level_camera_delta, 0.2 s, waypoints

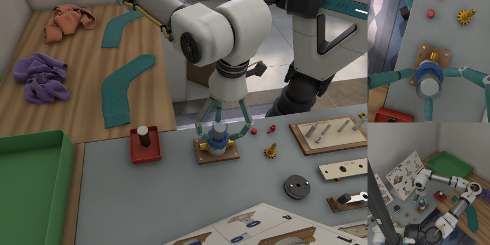R 87 497 352, 0 100 0, -3 0 -100, 60, tips 0 -36 199, 31 18 199, -32 18 199. Camera 593, -1 80 61, 100 1 0

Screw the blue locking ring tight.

R500518500500500500507t500496500i504502500m497502500
